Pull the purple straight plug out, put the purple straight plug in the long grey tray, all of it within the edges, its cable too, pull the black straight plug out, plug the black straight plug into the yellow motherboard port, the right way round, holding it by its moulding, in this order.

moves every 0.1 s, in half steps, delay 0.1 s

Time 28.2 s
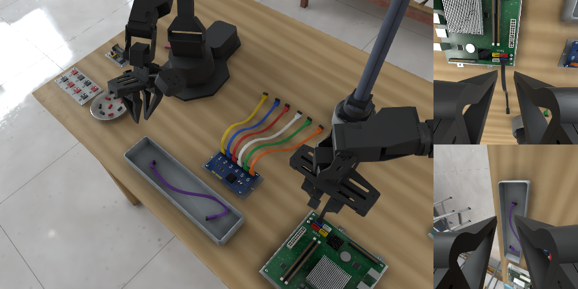C556 R441658374481589460558544569025 L535663323499600509426493567023

hold
hold
hold
L500502496
L501512496499498502500
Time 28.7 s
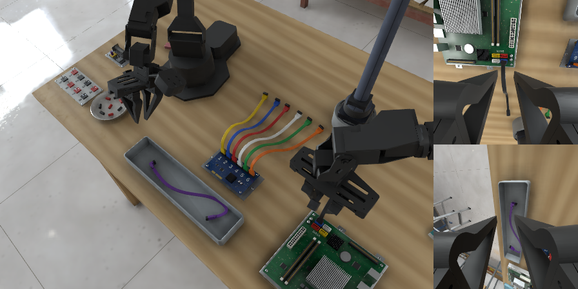C556 R441658374481589460558544569025 L535664323499600509426493567023

L503530497
L505546498
L505556498497496501500
L504558500
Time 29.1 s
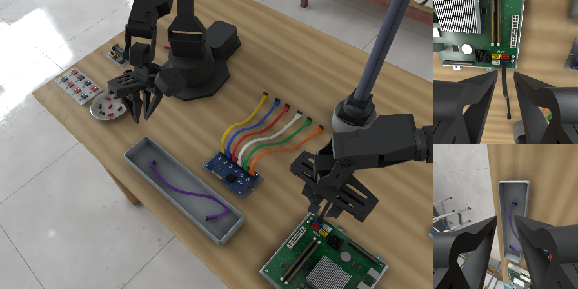C556 R441658374481589459558544569025 L536669322499600509426493566023

L502550501
L499538502499498502500
L499526502
L499516504
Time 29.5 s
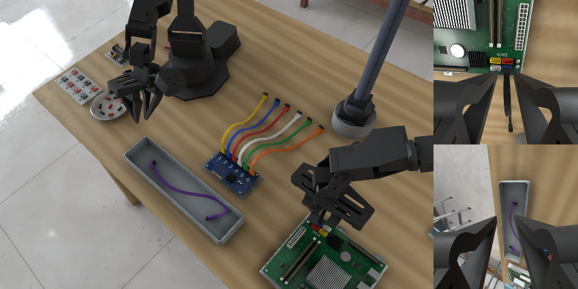C556 R441658374481589459558544569025 L536678322499600508425494565023

L499508504
hold
hold
hold
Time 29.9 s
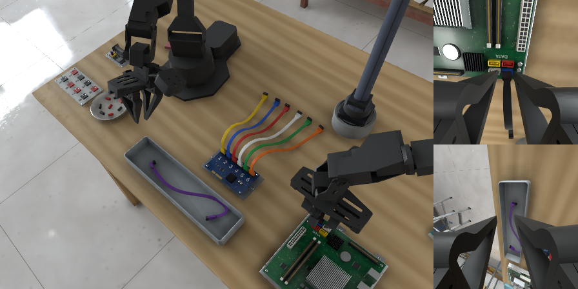C556 R441658374481589459558544569025 L536681322499600508424494565023

hold
L499492504501500503477
hold
hold
hold
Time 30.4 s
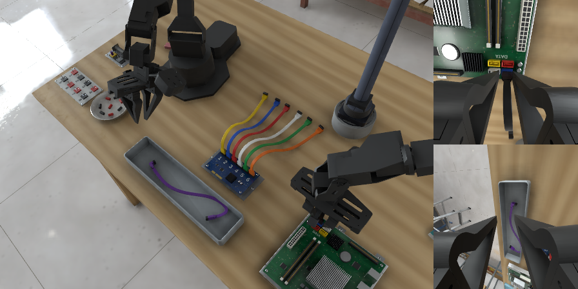C556 R441658374481589459558544569025 L536682322499600508424494565014

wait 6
L492476504500502504500
L485462505501502509500
L483444506502504511500
L483428505501504513500
L487424501502502511500
L489424496500500511500
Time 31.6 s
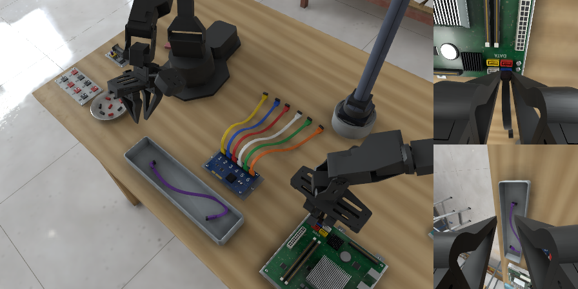C556 R441658374481589459558544569025 L536681322499600508425494566013

L495432483501500509500
L500454470
L500476464500500504500
L502494467
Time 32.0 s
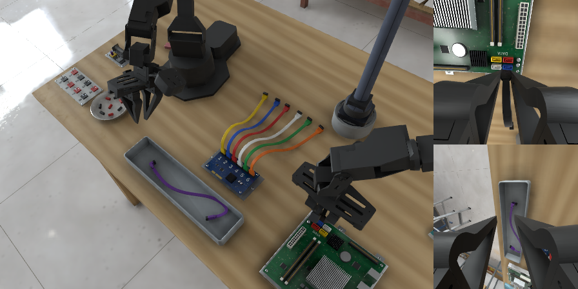C556 R441658374481589459558544569025 L537676321499600508425494566013

L502500477501498503500
L500498487
L498494493
hold
